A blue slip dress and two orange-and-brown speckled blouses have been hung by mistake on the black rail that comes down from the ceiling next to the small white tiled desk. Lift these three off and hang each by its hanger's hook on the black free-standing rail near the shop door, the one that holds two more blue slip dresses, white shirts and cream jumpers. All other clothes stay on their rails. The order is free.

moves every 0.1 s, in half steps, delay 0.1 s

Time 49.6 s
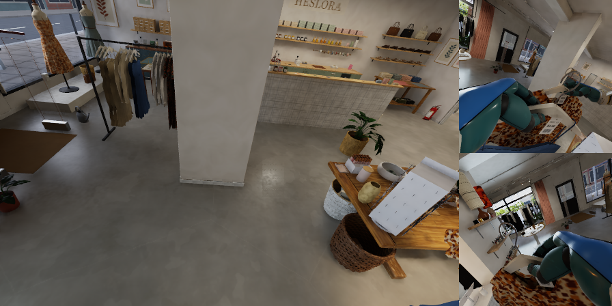C537 R776598338467542416407500537007t516543621i520565625m504566624e892614390 L784598285533542584593500464000t516464623i522447624m506451624e788632170

B577502500
B577502500
B577501500
B576501500
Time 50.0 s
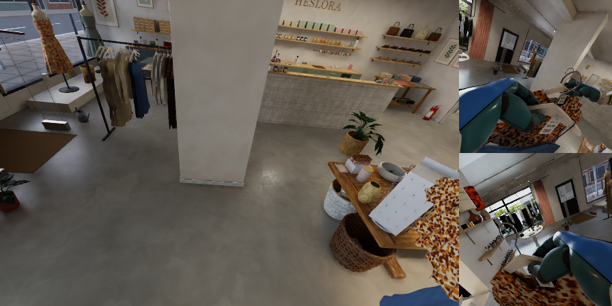C537 R741598351466542416407500537007t516543621i520565625m504566624e853614404 L749598298533542584593500463000t515464623i522447624m506451624e749632184

B576501499
B576501499
B575502500
B575502500
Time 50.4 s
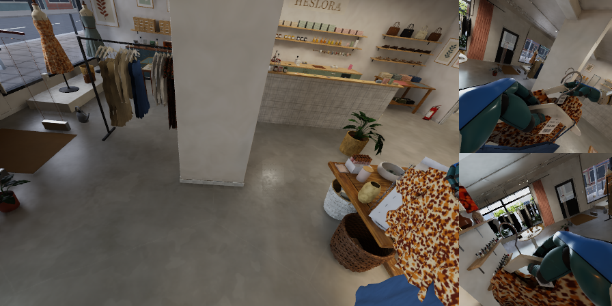C537 R710598363466542416407500537007t516543621i520565625m504566624e823614416 L718598311533542584593500463000t515464623i522447624m506451624e718632196

B574501499
B573501499
B572502500
B570502500
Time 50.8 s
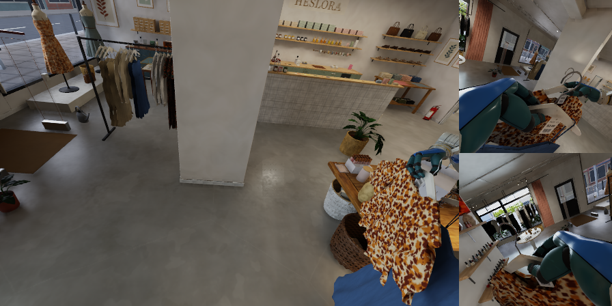C537 R684598373466542416407500537007t516543621i520565625m504566624e800614425 L692598320534542584593500463000t515464623i522447624m506451624e695632205

B568501500
B567501500
B566501500
Lt503472487i498520490 B562501499
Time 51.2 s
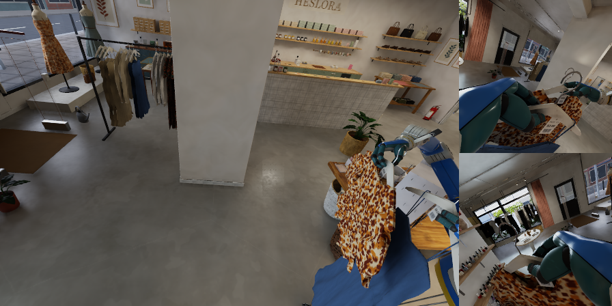C537 R656598383466542416407500537007t516543621i520565625m504566624e772614435 L664598331534542584593500463000t515464623i522447624m506451624e667632215

B560501499
B558501500
Li499521489 B557501500
B553501500
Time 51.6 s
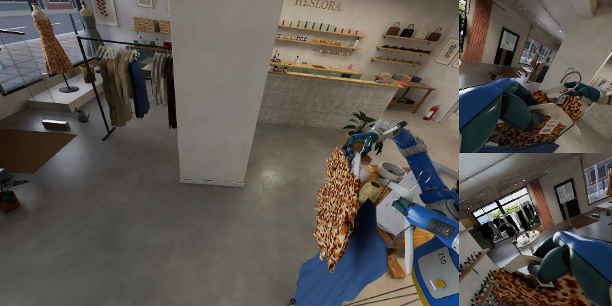C537 R629598394466542416407500537007t516543621i520565625m504566624e742614447 L636598342534542584593500463000t516463623i520447625m506451624e637632227

B551501500
B548501500
B545501499
B542501499
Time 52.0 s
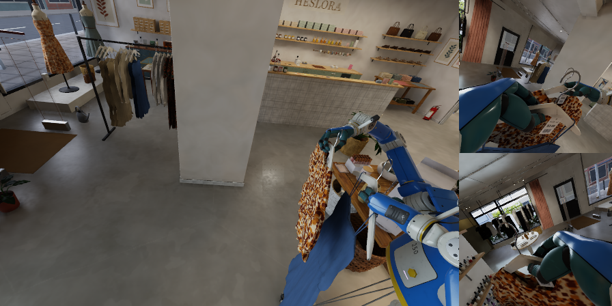C537 R609598402466542416407500538007t516543621i520565625m504566624e722614454 L616598349534542584593500463000t516463623i521447625m506451624e616632235

B539501500
B536500500
B532500500
B529501500
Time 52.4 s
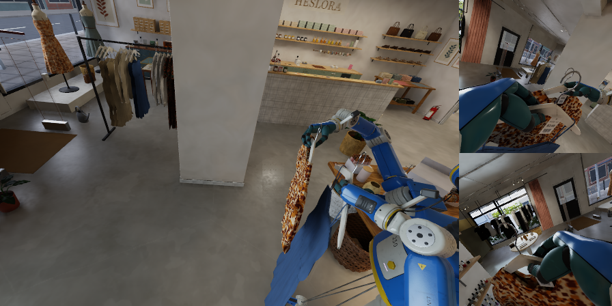C537 R596598407466542416407500538007t516543621i520565625m504566624e710614459 L603598354534542584593500463000t516463623i521447625m506451624e605632239

B526501500
B523500500
B519500500
B516501500
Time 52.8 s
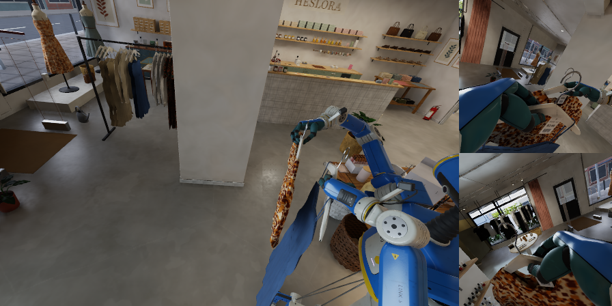C537 R586598411466542416407500538007t516543621i520565625m504566624e700614463 L593598358534542584593500463000t516463623i521447625m506451624e594632243

B512501500
B508500500
B505500500
hold
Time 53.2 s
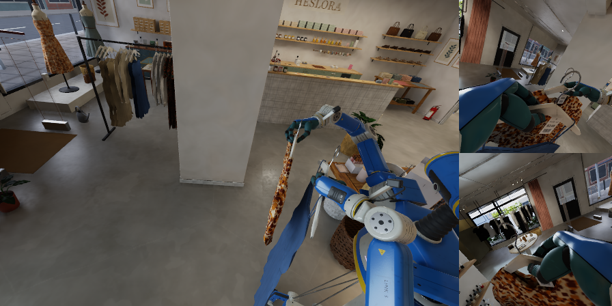C537 R581598412466542416407500538007t516543621i520565625m504566624e695614465 L588598360534542584593500463000t516463623i521447625m506451624e589632245

B502500499
B505500499
B510500499
B513500499
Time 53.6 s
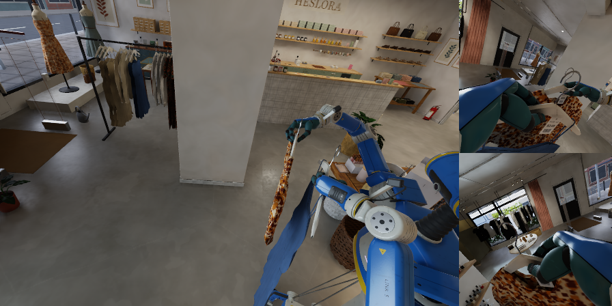C537 R581598413466542416407500538007t516543621i520565625m504566624e692614466 L588598360534542584593500463000t516463623i521447625m506451624e586632247

B516500499
B520500498
B524500498
B527500498
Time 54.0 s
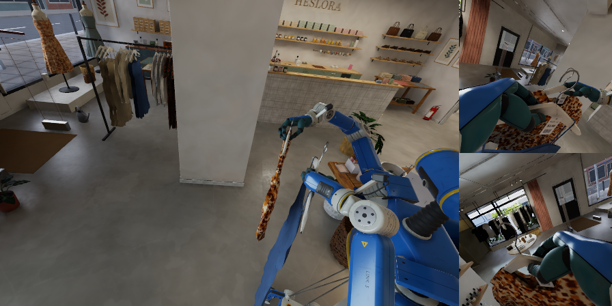C537 R572598417465542416408500538007t516543621i520565625m504566624e685614469 L579598365534542584593500462000t516464623i521447625m506451623e578632250

B530500497
B534501497
B537501497
B540500496
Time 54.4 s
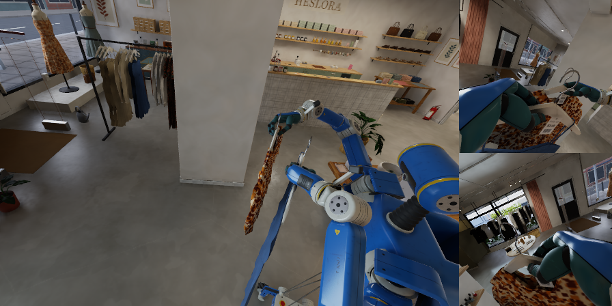C537 R560598423465542417408500539007t516543621i520565625m504566624e673614474 L567598371535542584592500461000t516464623i521447625m506451623e563632257

B543500496
B546501496
B548501496
B552500496
